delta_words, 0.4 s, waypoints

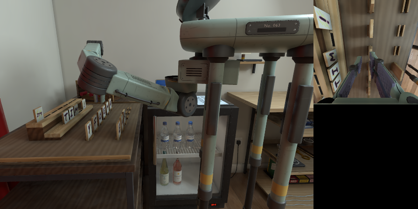R -291 206 869, -1 100 0, 100 1 5, 20. Base. Camera 1200, 0 26 97, 100 0 0

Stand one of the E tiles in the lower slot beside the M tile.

R right 14 down 8 away 3 tipright 1 B499500500
